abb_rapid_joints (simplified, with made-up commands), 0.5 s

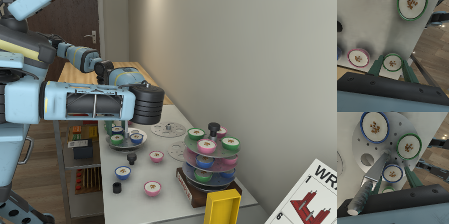R joints 105 10 -91 104 82 -89 -20, 390 30 53, 0 0 -100, -91 -41 0, 63. L joints 115 66 -108 117 84 -75 -43, 421 330 25, 0 -1 -100, -100 9 0, 50. Torso joints 440. Camera 139 -879 507, 43 82 -37, 89 -45 5
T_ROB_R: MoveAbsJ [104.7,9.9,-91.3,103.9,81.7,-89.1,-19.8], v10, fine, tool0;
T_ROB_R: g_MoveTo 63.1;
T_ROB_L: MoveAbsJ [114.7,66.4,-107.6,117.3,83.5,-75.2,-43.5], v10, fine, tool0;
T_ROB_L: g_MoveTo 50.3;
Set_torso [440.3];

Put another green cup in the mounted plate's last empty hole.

T_ROB_R: MoveAbsJ [107.3,10.4,-88.5,106.1,84.7,-92.1,-17.4], v80, fine, tool0;
T_ROB_L: MoveAbsJ [116.7,65.9,-105.5,118.2,86.1,-78.5,-39.9], v50, fine, tool0;
T_ROB_L: g_MoveTo 40.6;
